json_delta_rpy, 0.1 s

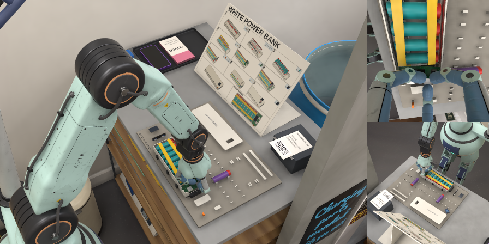R 396 34 37, 12 -1 -99, 87 -48 11, 11, tips 0 -12 133, 11 5 131, -14 8 132. Base. Camera 40 -531 1062, 32 59 -74, 88 -48 0

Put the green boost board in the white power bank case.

{"arm": {"grip": 0.00, "index": {"index_x": -0.7, "index_y": -1.2, "index_z": 0.0}, "middle": {"middle_x": 1.6, "middle_y": -0.8, "middle_z": 0.2}}}
